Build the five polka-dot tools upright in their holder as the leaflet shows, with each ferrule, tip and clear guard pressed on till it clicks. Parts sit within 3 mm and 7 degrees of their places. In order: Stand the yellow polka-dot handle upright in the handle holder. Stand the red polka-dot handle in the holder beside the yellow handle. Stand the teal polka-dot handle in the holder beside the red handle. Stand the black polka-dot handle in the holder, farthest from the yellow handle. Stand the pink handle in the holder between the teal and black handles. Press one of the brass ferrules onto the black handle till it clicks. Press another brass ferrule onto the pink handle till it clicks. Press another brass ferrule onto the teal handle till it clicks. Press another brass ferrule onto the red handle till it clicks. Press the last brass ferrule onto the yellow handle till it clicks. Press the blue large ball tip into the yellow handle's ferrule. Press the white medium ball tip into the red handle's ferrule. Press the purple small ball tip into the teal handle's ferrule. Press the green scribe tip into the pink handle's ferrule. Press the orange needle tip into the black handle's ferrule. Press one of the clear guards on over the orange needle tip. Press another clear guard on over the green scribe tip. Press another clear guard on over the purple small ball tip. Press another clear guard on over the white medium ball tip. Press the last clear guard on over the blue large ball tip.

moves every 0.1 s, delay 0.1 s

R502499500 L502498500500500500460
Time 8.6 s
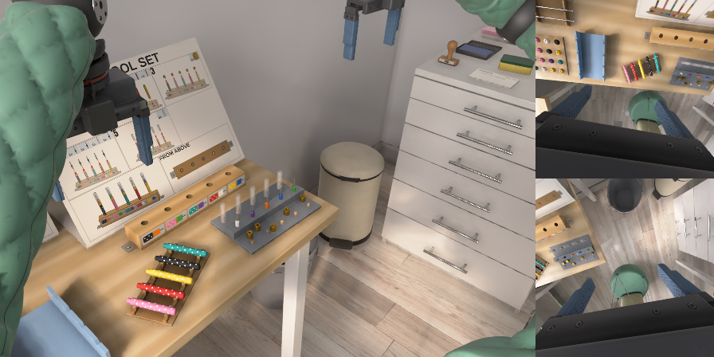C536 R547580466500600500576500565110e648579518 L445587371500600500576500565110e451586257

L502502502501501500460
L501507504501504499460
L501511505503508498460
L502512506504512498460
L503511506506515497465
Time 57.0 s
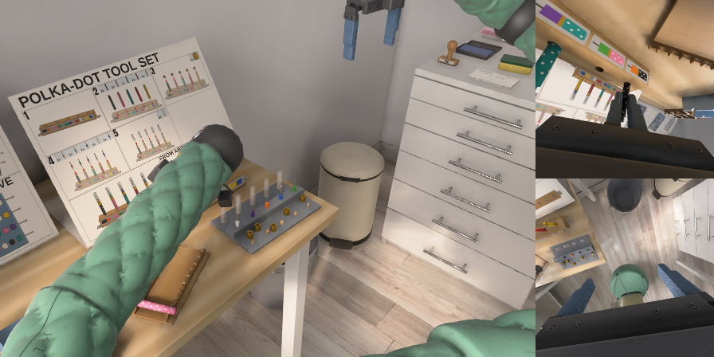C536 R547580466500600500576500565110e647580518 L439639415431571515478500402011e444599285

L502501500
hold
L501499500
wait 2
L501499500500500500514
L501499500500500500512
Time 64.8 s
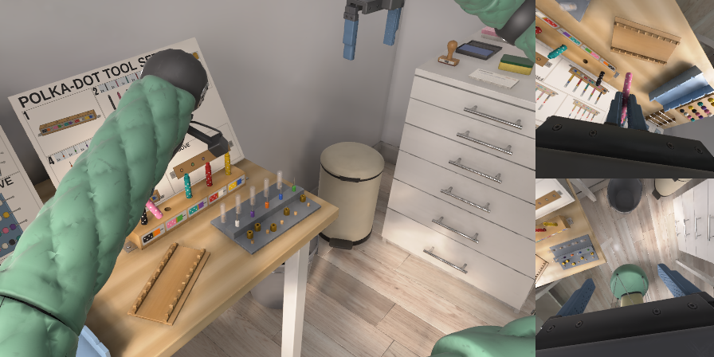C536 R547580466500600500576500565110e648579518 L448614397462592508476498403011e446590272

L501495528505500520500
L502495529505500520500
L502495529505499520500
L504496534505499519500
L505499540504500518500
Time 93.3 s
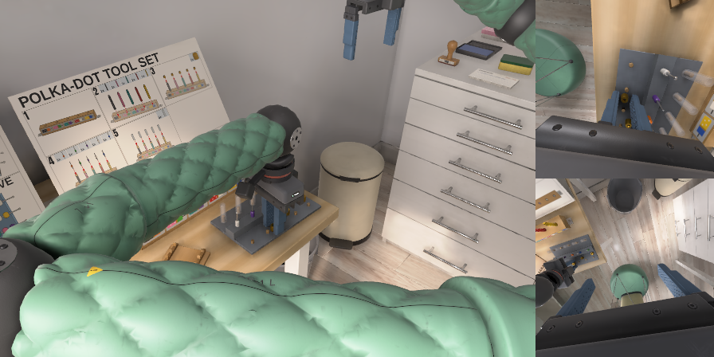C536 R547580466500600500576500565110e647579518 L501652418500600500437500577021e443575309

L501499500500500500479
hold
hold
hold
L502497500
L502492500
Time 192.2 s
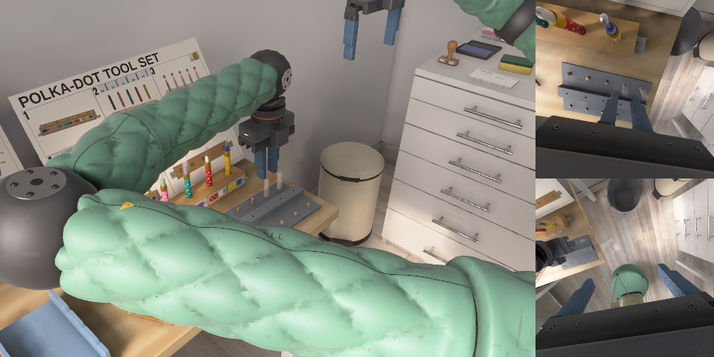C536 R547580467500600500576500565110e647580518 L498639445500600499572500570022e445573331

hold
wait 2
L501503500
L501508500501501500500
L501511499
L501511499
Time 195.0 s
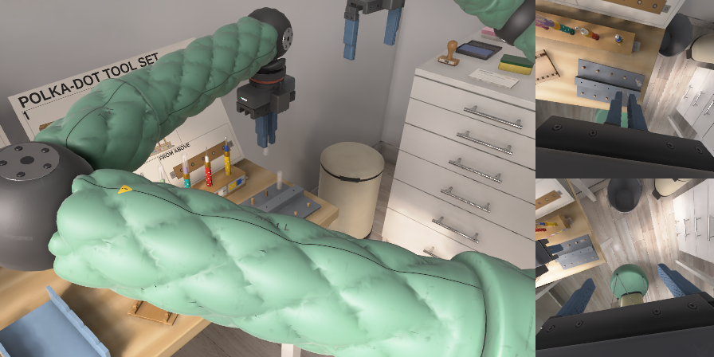C536 R547580466500600500576500565110e647579518 L497617445500600501570500571011e447564329

L463478497500498500500e499499491
L455489496500498500500e497505488
L452496496e497507489
L458503498500499501500e497509493
L467507500e498509499
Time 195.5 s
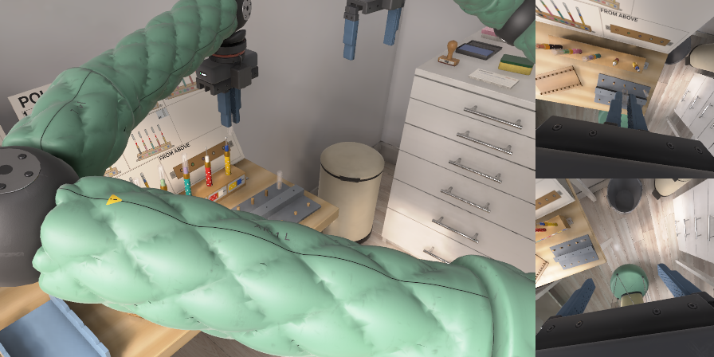C536 R547580466500600500576500565110e647579518 L478608444501600500568499573011e446562322

L480510501
L491510502
L498506502
hold
hold
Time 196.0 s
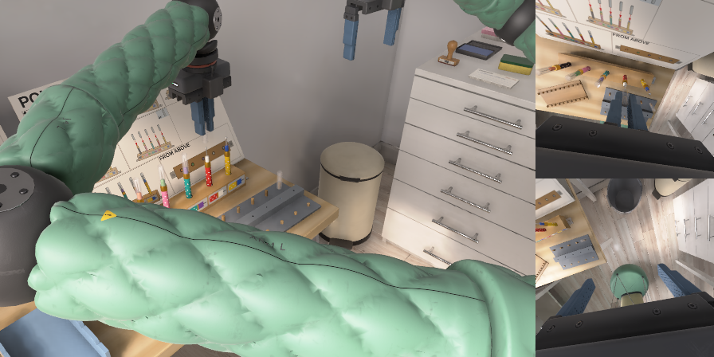C536 R547580466500600500576500565110e647579518 L467613445500600500568500573011e445565320

hold
hold
L501499500
L502501500
L502503500
L502504500
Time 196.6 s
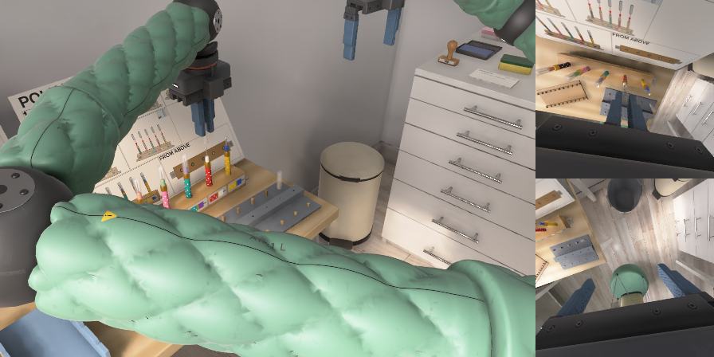C536 R547580466500600500576500565110e647579518 L468613445500600500568500573011e445565320

L501504500
L501504500
L501504500
L502504500
L502504499
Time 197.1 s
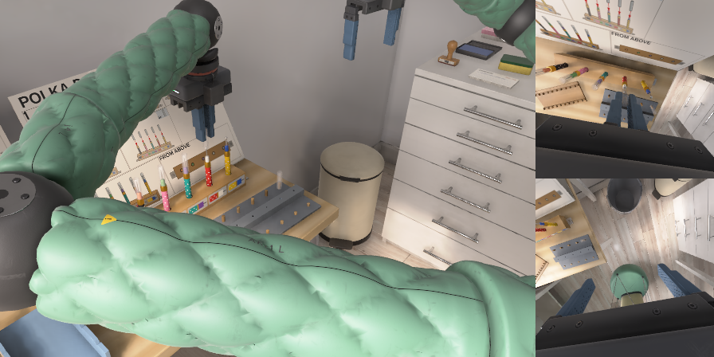C536 R547580466500600500576500565110e647579518 L468616445500600500568500573011e445567320

L501504499
L501504500
L502503500
L502503500
L501504500
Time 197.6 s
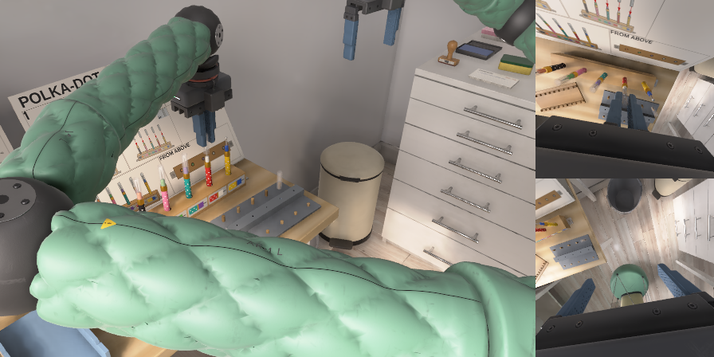C536 R547580466500600500576500565110e647579518 L468619445500600500568500573011e445568320

L501504500
L501504500
L502504500
L502504499
L501504499
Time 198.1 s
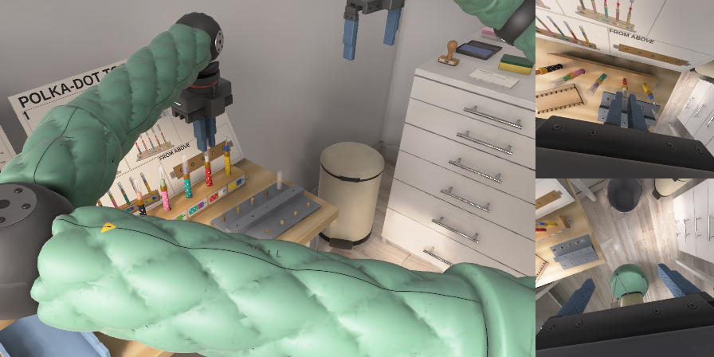C536 R547580466500600500576500565110e647579518 L468622445500600500568500573011e444569320

L501504500e500503506
L501503500e501500508
L501502500e500503506
L501503500e500505507
hold
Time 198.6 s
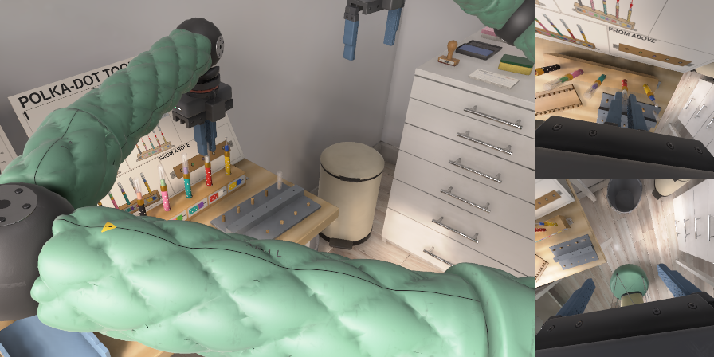C536 R547580466500600500576500565110e647579518 L468624445500600500568500573011e444570320

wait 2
L501500500
L501499499500500500515
L501498499500500500511
hold
L502498500
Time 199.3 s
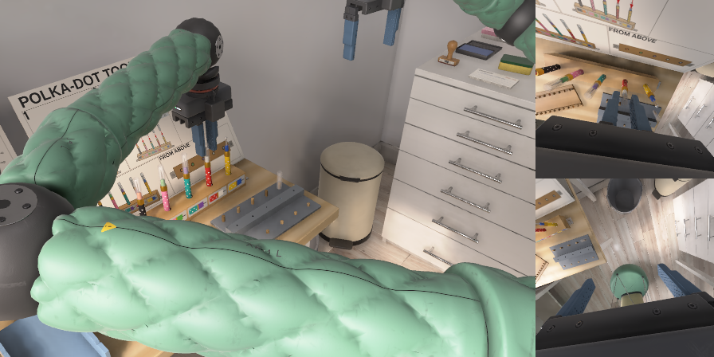C536 R547580467500600500576500565110e647579518 L468624445500600500568500573022e444570320

L502497500
L502490500
L502482500
L507477501
L514478503500501500500
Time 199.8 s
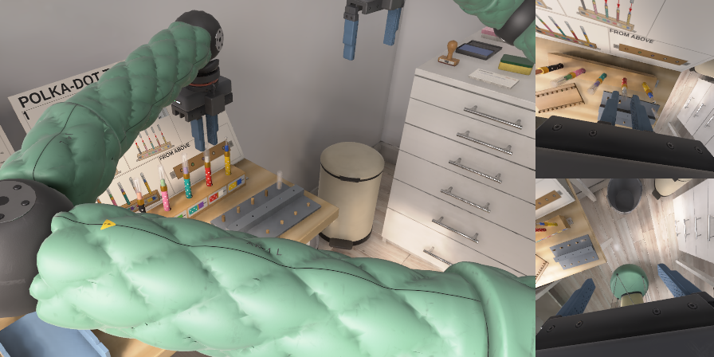C536 R547580466500600500576500565110e647579518 L468620445500600500568500573022e444568320

L529484506500502500500
L542491508500502500500e505493525
L551496510499502500500e506493530
L555498511499503500500e506496532
L553504511e506499533
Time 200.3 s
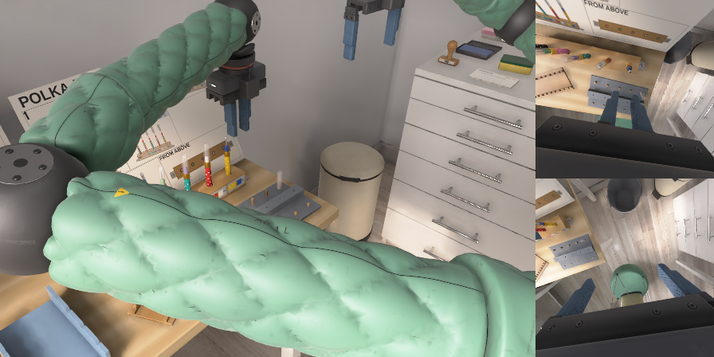C536 R547580466500600500576500565110e647580518 L487615448500600500570500571022e446564327

L547511509500502500500
L535523506
L521534504
L510541501
L504541500e498522507
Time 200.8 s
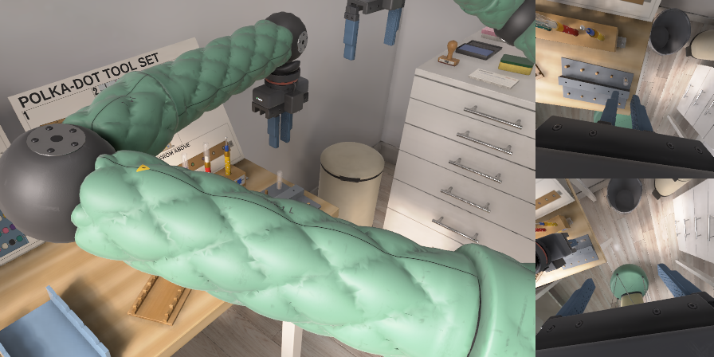C536 R547580467500600500576500565110e647579518 L505626452500600499572501569022e448566339

L501532499e498518504
L501519499e499512504
L501508499
hold
hold
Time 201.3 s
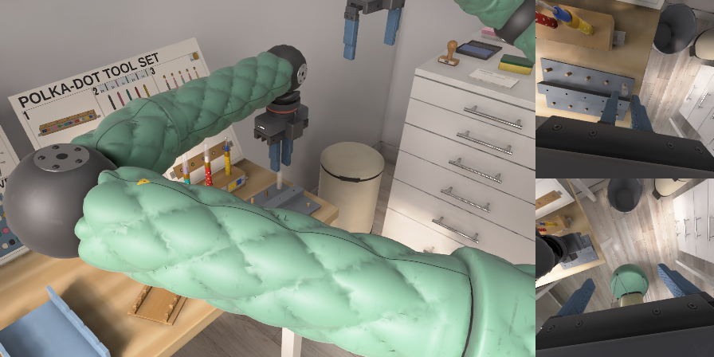C536 R547580467500600500576500565110e647579518 L505639452500600499572501569022e448572341

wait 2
L500504499501499500500
L500509499
L500511499
L501511500
L501511500
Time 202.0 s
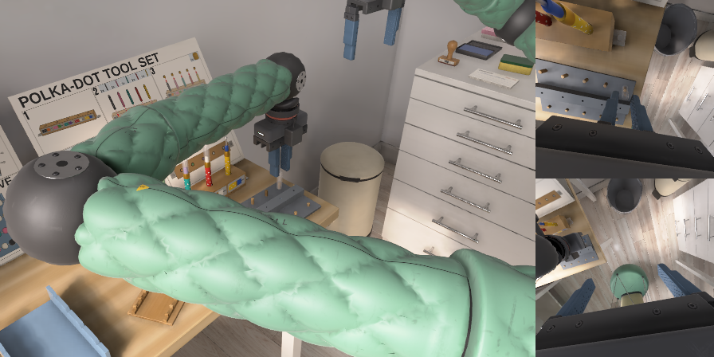C536 R547580467500600500576500565110e647579518 L505642452500600500571500570022e447574340

L501511500
L500506499
L501503499
hold
L501499499500500500478
